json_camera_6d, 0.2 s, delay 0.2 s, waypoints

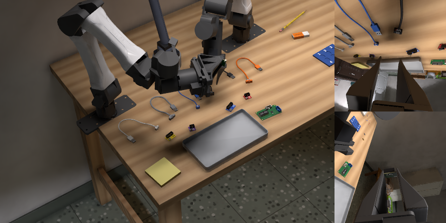R 149 -145 1604, 96 -19 22, 6 -62 -78, 24. L 141 -98 1803, -2 98 21, 100 3 -4, 36. Camera 1292, -5 -70 -71
{"right": {"position": [0.149, -0.145, 1.604], "rotation": [-0.285, -0.765, 0.578, 0.064, -0.616, -0.785], "gripper": 0.024}, "left": {"position": [0.141, -0.098, 1.803], "rotation": [0.043, -0.204, 0.978, 0.999, 0.030, -0.038], "gripper": 0.036}}

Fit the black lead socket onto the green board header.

{"right": {"position": [0.148, -0.144, 1.604], "rotation": [-0.289, -0.766, 0.574, 0.069, -0.615, -0.786], "gripper": 0.020}, "left": {"position": [0.150, -0.090, 1.832], "rotation": [0.130, -0.251, 0.959, 0.991, 0.004, -0.133], "gripper": 0.036}}
